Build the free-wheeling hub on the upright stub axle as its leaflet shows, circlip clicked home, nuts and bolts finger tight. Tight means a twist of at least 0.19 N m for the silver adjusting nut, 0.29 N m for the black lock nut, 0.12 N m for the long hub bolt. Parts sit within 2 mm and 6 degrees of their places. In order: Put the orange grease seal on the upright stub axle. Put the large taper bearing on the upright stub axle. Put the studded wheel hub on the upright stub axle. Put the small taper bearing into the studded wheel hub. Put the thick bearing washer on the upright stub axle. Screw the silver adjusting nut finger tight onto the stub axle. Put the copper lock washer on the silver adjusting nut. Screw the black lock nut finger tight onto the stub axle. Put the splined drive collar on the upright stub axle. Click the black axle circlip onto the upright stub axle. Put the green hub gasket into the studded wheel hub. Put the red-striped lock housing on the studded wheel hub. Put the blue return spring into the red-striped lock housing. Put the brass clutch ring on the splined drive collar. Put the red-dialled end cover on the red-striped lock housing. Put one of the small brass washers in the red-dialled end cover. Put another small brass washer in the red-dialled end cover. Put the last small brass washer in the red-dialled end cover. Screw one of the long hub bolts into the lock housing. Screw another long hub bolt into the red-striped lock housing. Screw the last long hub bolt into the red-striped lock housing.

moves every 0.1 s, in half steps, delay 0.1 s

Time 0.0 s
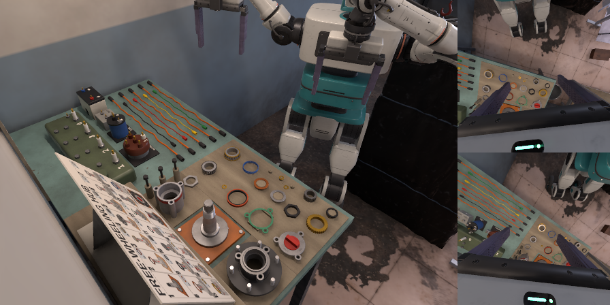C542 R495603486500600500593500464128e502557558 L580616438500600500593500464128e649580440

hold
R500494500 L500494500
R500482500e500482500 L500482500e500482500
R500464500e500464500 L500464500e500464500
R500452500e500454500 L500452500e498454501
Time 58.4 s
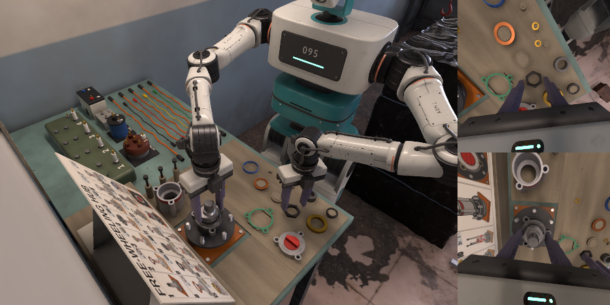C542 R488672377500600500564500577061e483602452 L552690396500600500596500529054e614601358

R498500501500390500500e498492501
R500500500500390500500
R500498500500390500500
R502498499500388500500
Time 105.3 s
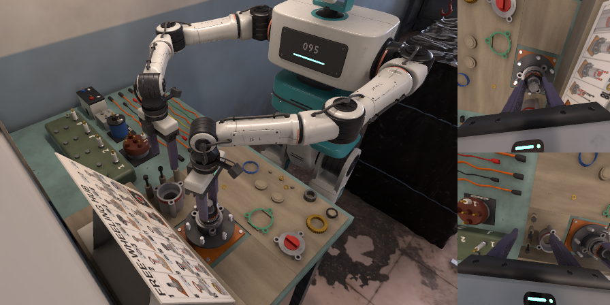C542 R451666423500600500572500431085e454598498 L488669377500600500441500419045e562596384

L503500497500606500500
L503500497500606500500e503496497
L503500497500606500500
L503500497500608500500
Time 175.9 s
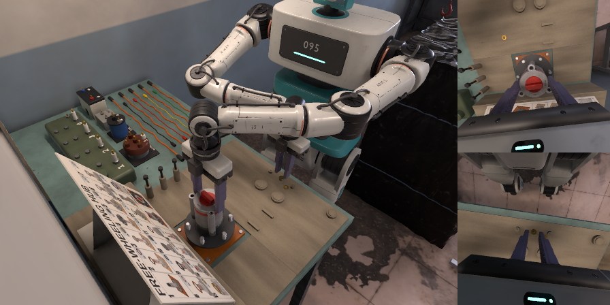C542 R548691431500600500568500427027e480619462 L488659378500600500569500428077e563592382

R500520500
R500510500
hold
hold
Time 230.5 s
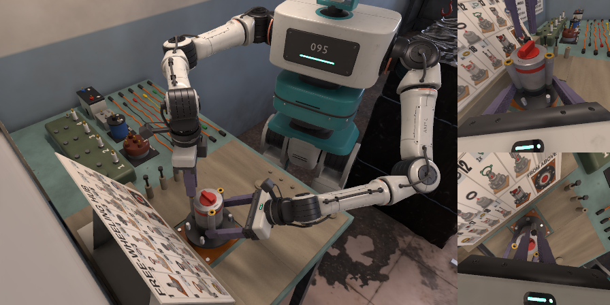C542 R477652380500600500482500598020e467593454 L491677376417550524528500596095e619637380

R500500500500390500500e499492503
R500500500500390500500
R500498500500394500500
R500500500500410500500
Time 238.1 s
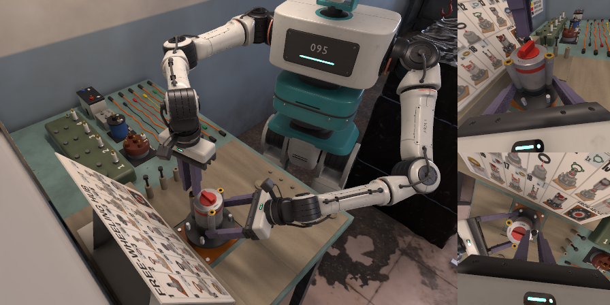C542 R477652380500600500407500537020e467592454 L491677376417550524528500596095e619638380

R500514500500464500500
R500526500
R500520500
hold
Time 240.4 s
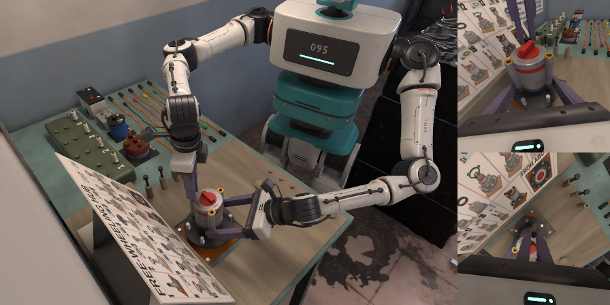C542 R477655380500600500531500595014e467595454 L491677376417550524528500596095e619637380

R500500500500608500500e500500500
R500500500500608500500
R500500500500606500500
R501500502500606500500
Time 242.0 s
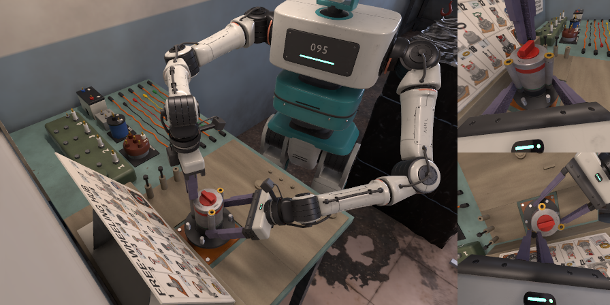C542 R477656380500600500531500405014e468599454 L491677376417550524528500596095e619637380

R502500499500526500500
R502500499500524500500
R502500499499524498500
R502500499499526498500
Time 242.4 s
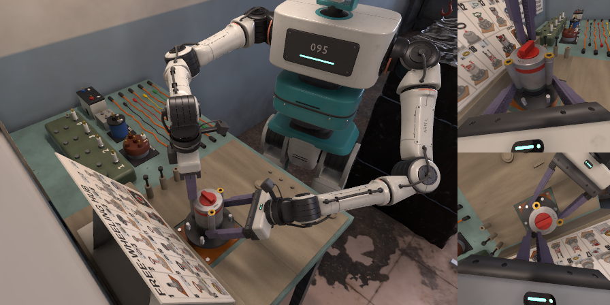C542 R477656380500600500513500401014e468599454 L491677376417550524528500596095e619637380

R502500499500526500500
R502500499500526500500
R502500499500526500500
R502500499500526500500
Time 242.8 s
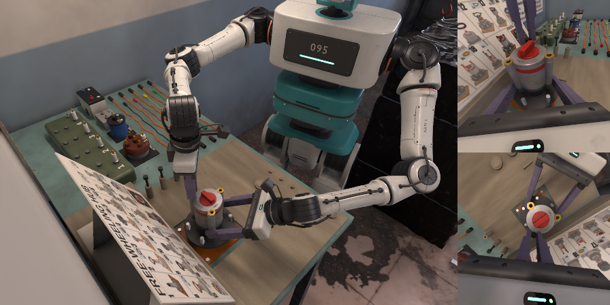C542 R477656380500600500494500400014e468600454 L491677376417550524528500596095e619637380

R502500499499526498500
R500500500499524498500e498496501
R500500500500516500500
hold
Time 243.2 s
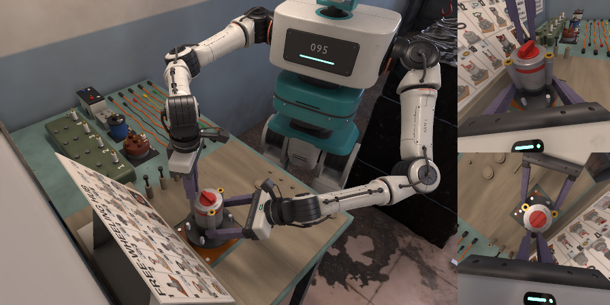C542 R477656380500600500479500402015e468599454 L491677376417550524528500596095e619637380

hold
R500500500500502500514
R500500500500502500504
hold
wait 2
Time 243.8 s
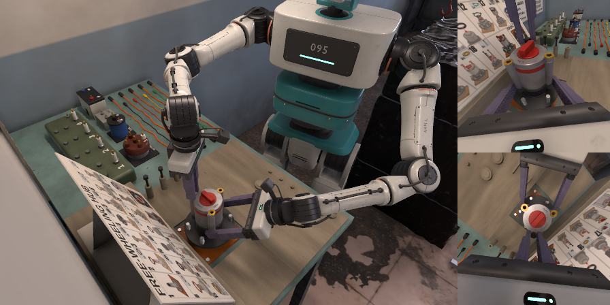C542 R477656380500600500478500402019e468599454 L491677376417550524528500596095e619637380

hold
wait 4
R500496500
R498478501500496500500
R496462506500486500500
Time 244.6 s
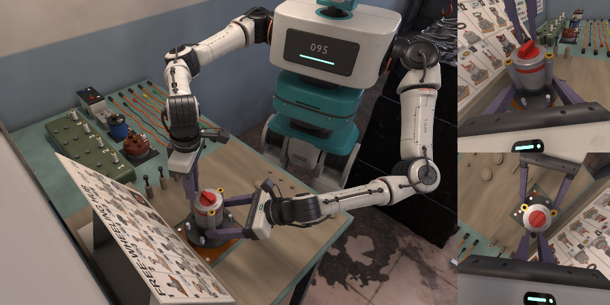C542 R477654380500600500479500402019e468599454 L491677376417550524528500596095e619637380

R478466529500452500500
R461480553500418500504
R450494565500402500500
R449508568502398499500e457498567
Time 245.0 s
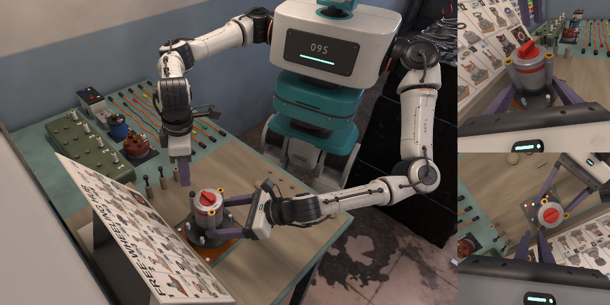C542 R470649390500600499531499405019e461597463 L491677376417550524528500596095e619637380

R449516568502398499500
R450518565500398500500
R452522565500398500500
R452526565500398500500
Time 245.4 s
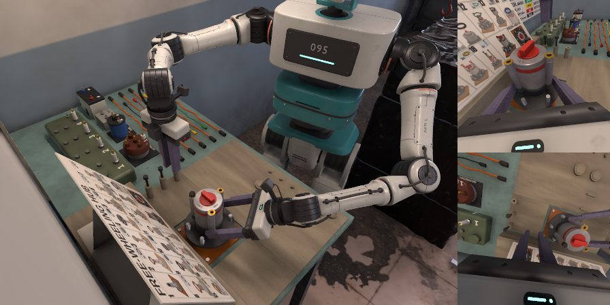C542 R459653404500600499588499453023e453598478 L491677376417550524528500596095e619637380

R452532565503398501500
R453536560503404501500e485502562
R460542551500432500500
R469542540500466500500
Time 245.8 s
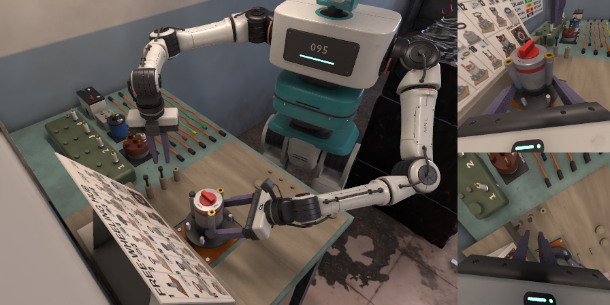C542 R449661417500600500598500518023e450600492 L491677376417550524528500596095e619637380

R481536525500488500500
R491526511500496500500
R497514503
hold
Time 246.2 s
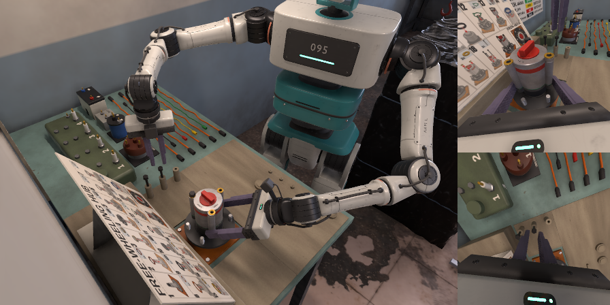C542 R446667421501600500597500524023e449602496 L491677376417550524528500596095e619637380

hold
hold
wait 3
R503512501500494500500
R503524501500488500500
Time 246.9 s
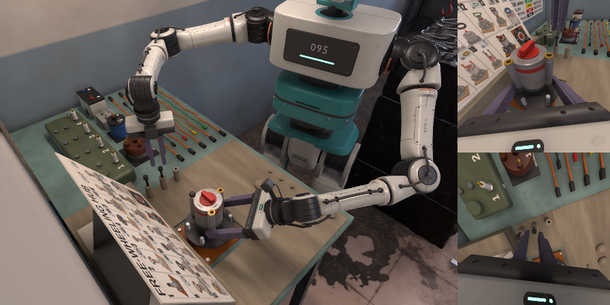C542 R447668421500600500597500525023e449602496 L491677376417550524528500596095e619637380

R501528502500490500500
R500526500
R500522500
R500514500
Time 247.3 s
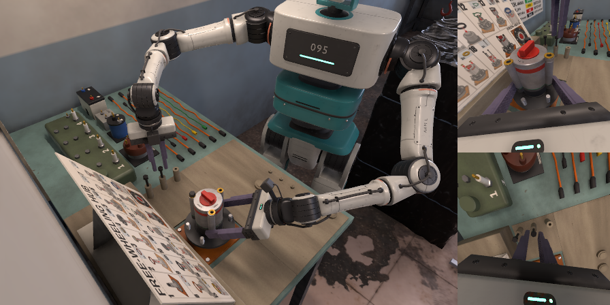C542 R447673421500600500596500529023e450604496 L491677376417550524528500596095e619637380

hold
R500502500
R500500500500500500484
hold
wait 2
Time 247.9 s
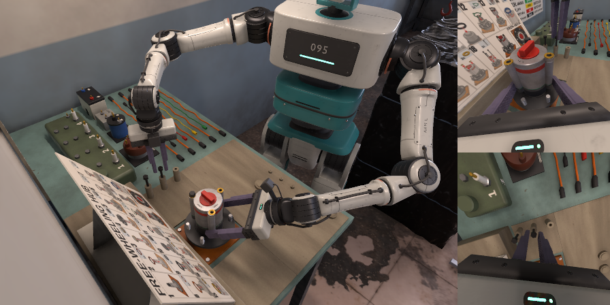C542 R447674421500600500596500529020e450604496 L491677376417550524528500596095e619637380

hold
hold
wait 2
R500490500
R500476500 L502500499
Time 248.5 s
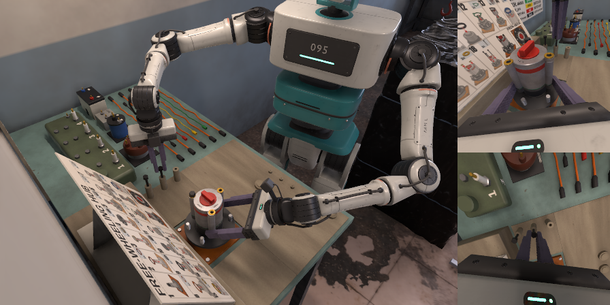C542 R447673421500600500596500529014e450604496 L491677376417550524528500596095e619637380

R500456500
R500440500
R500430500500496500500
R503426497502488499500
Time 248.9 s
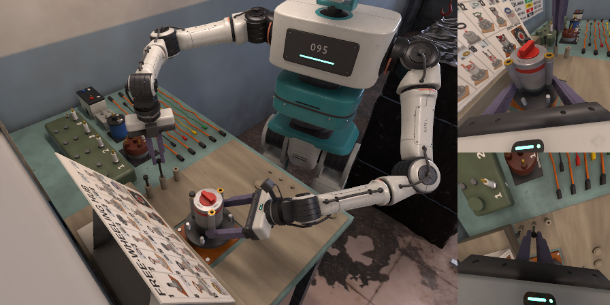C542 R447661421500600499595500530014e449600496 L491677376417550524528500596095e619637380

R512420485502454499500e500466477
R524420471500420500500e502462463
R536428456501406502500
R543436445501402502500
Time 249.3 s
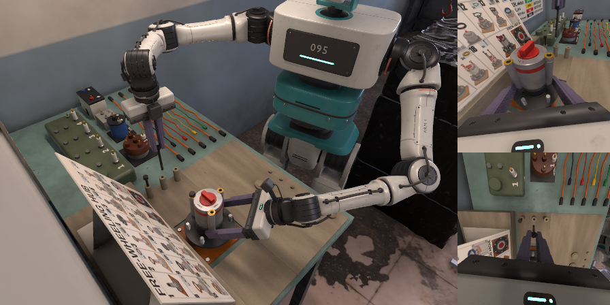C542 R451645415500600500569500573014e450593488 L491677376417550524528500596095e619638380

R548444437500402500500
R550450436499402498500e522458435
R551456434498402501500e527454436
R553458431498402501500e532464434
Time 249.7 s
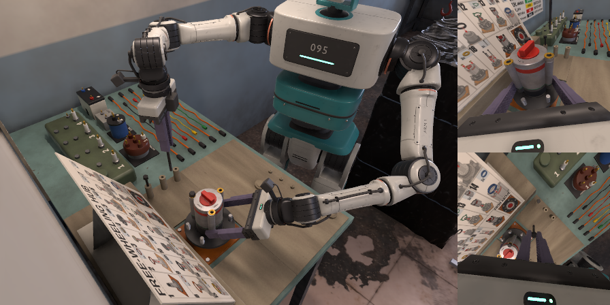C542 R462633401500600501501499600014e455585473 L491677376417550524528500596095e619637380

R556464430498400501500e540460431
R556466430498400501500e545460434
R556468428498402501500e553470431
R556472428499404498500e561478431
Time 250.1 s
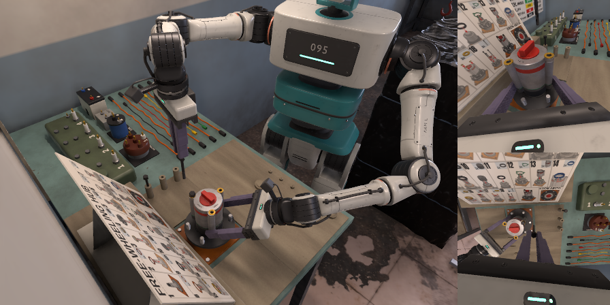C542 R475626386500600501433500574014e466578457 L491677376417550524528500596095e619637380

R556480428498414501500
R556486428498428501500
R550496436498458501500
R541506448498486501500
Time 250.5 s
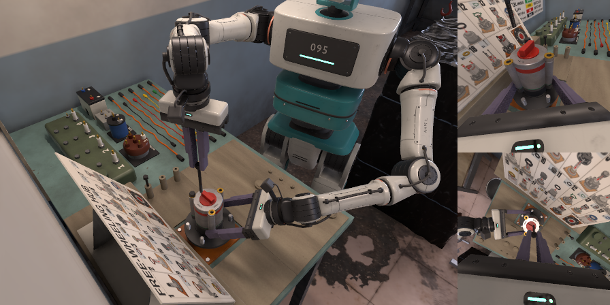C542 R487623371501600501405500531014e482574443 L491677376417550524528500596095e619637380

R524516466498498501500
R511518483
R502512495
hold
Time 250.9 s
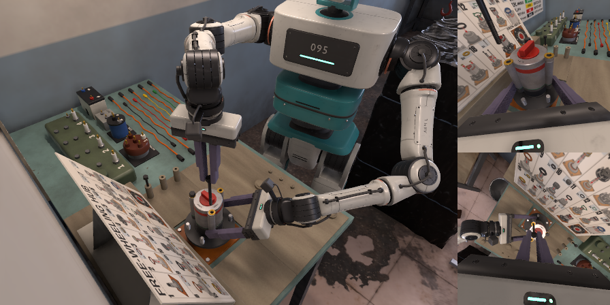C542 R490626366500600500405500530014e487576439 L491677376417550524528500596095e619637380

R500500500
hold
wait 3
R503516501
R503530503
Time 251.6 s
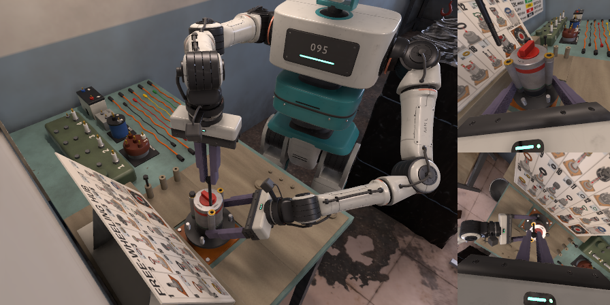C542 R490627366500600500405500530014e487576439 L491677376417550524528500596095e619637380

R501532504
R501526502
R500518500
R502514499
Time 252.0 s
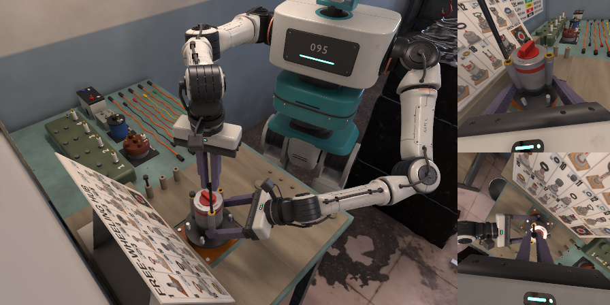C542 R491633367500600500405500530014e485580440 L491677376417550524528500596095e619637380

R500508500
R497504499
R497504499
R500508500
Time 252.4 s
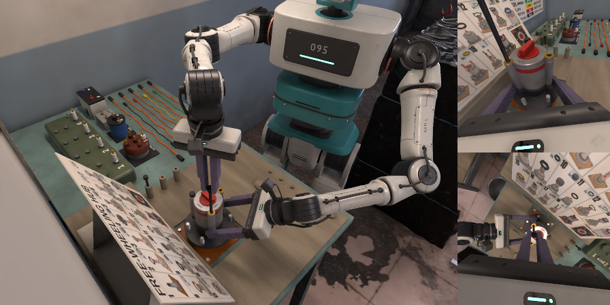C542 R490634367500600500405500530014e484581440 L491677376417550524528500596095e619637380

hold
hold
hold
R502522499
R502548499e492518503
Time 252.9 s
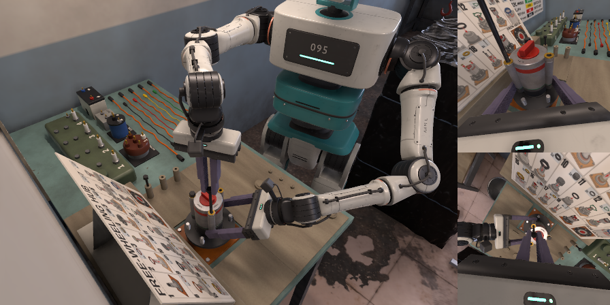C542 R490636367500600500405500530014e484582440 L491677376417550524528500596095e619637380

R502566499
R499566498
R499556498
R502540499
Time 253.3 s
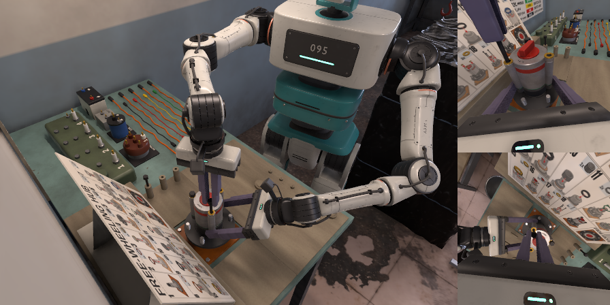C542 R490649366500600500405500530014e482589441 L491677376417550524528500596095e619638380

R502528499
R500518500
R500510500
hold
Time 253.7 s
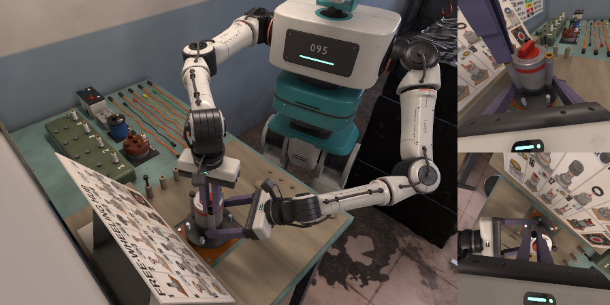C542 R490655367500600500405500530014e482591441 L491677376417550524528500596095e619638380

hold
R501502497500542500500
R501502497500586500500
R499502498500602500500e500498500
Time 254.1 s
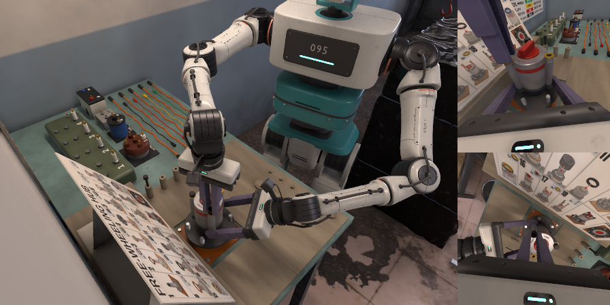C542 R491655367500600500418500558014e482591441 L491677376417550524528500596095e619638380

R499502498500604500500
R499502498500606500500
R500502500500604500500
R500502500500604500500e498498501
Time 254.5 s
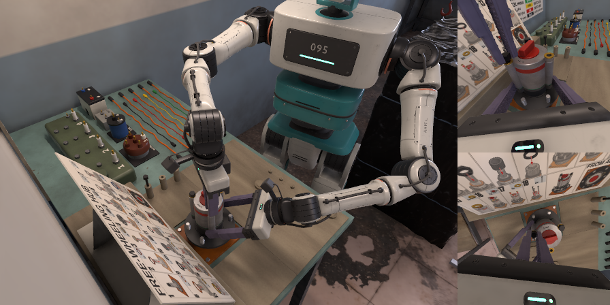C542 R491655366500600500483500598014e482592441 L491677376417550524528500596095e619637380

R500502500500604500500
R500502500500604500500
R498502501500604500500
R498502501500602500500
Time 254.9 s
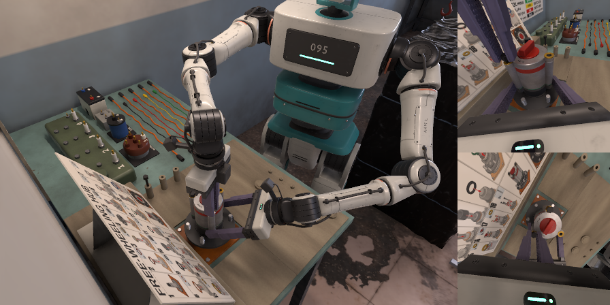C542 R491655366500600499557500582014e482592441 L491677376417550524528500596095e619637380

R499502503502602499500e502498499
R501502502502604499500
R501502502502604499500
R501502502502602499500
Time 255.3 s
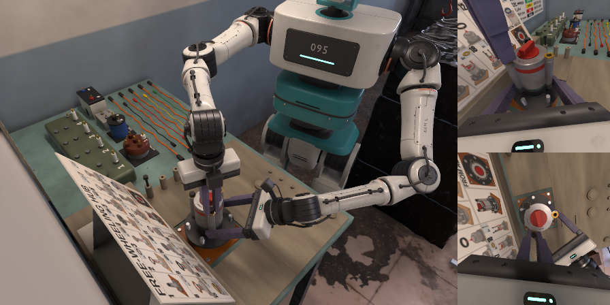C542 R490655366500600499598500518014e482592441 L491677376417550524528500596095e619637380

R501502502502602499500
R501502504500604500500e500498500
R501502504500604500500
R503502503501602497500
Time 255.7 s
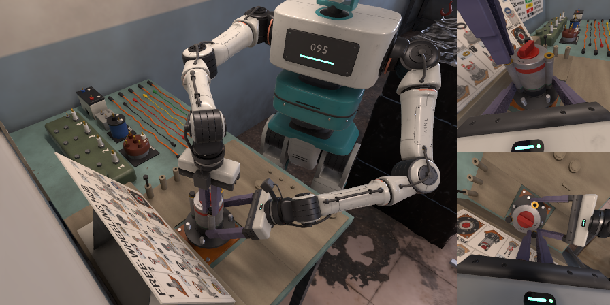C542 R490655366499600499583500444014e482592441 L491677376417550524528500596095e619637380

R503502501501602497500
R503502501502604499500e504498499
R503502501502604499500
R503502501499602498500
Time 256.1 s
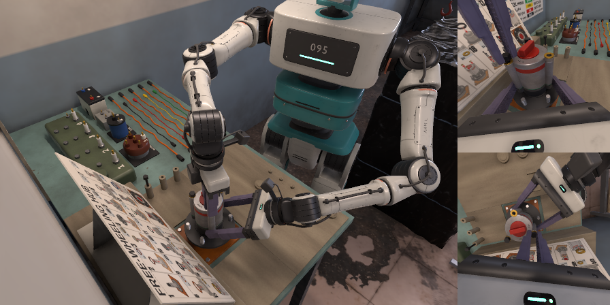C542 R490655366500600500519500402014e482592441 L491677376417550524528500596095e619638380

R503502501499602498500
R503502501500602500500
R504502501500604500500e502500499
R504502499499604498500
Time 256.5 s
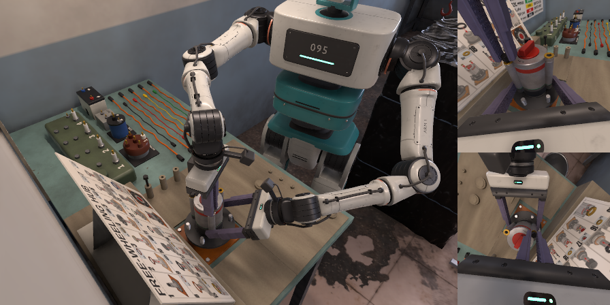C542 R490655366500600500445500417014e482593441 L491677376417550524528500596095e619638380

R504502499499596498515
R502502499500558500508
R502502499500520500500
hold
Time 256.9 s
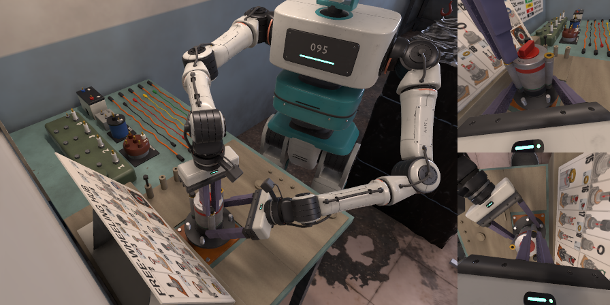C542 R490655367500600500414500450014e482594441 L491677376417550524528500596095e619637380

hold
hold
R502498499
R502488499
R500478500500492500500
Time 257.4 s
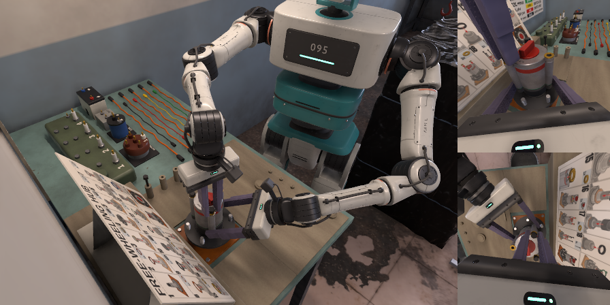C542 R491655367500600500414500450022e482594441 L491677376417550524528500596095e619637380

R499482498500454500500
R500494500500412500500
R500500500500394500500e500492500
R500500500500390500500
